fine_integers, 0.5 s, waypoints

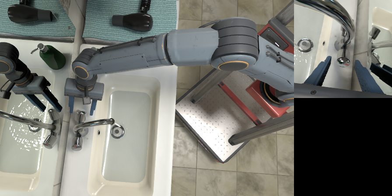R 701 -445 914, 48 12 -87, 66 -70 27, 66. Camera 590 -174 1853, -12 -15 -98, -76 65 0
70115,-44501,91392,27125,11824,7736,6588

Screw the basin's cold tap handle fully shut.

71500,-44075,88951,27175,11731,7789,6588
